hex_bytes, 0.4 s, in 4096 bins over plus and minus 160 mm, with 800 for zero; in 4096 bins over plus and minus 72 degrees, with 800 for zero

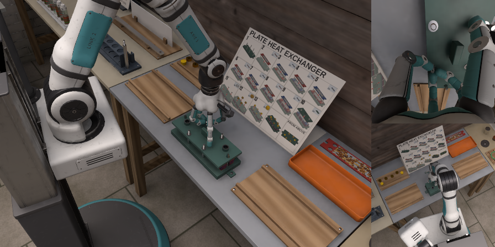R 90 812 807, 0 100 0, -96 0 27, 9, tips 0 -13 132, 97 -32 141, 7 10 132, -7 10 132, -97 -32 141. Base. Camera 886, 1 71 70, 100 -2 0

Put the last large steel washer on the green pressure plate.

806807830800800800ED68007DB81280080080082082A80E7E2818806800800800800800800
